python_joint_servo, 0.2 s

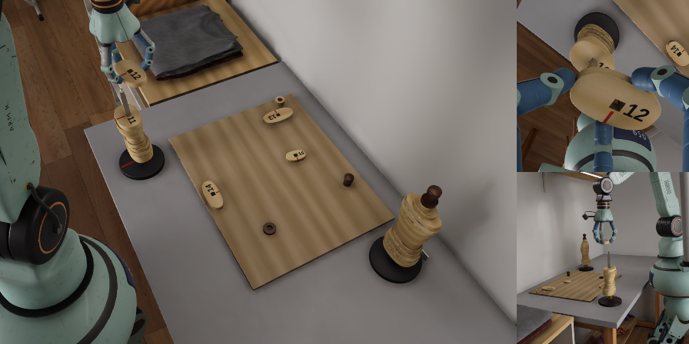R joints -37 6 112 -4 57 132, 331 241 317, 2 0 -100, -4 -100 0, 55, tips 0 -35 146, 31 18 146, -30 18 147. Torso joints 311. Base. Camera 3 -503 961, 43 43 -80, 73 -68 2
arm.servo_j([-0.645, 0.105, 1.959, -0.072, 0.992, 2.295])
arm.gripper.move(0.055)
arm.move_thumb(0.000, -0.035, 0.146)
arm.move_index(0.031, 0.018, 0.146)
arm.move_middle(-0.030, 0.018, 0.147)
torso.move(0.311)
base.move(0.000, 0.000, 0.000)

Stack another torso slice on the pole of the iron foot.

arm.servo_j([-0.702, 0.066, 2.000, -0.079, 0.996, 2.481])
arm.gripper.move(0.040)
arm.move_thumb(0.000, -0.030, 0.145)
arm.move_index(0.023, 0.015, 0.145)
arm.move_middle(-0.023, 0.016, 0.145)
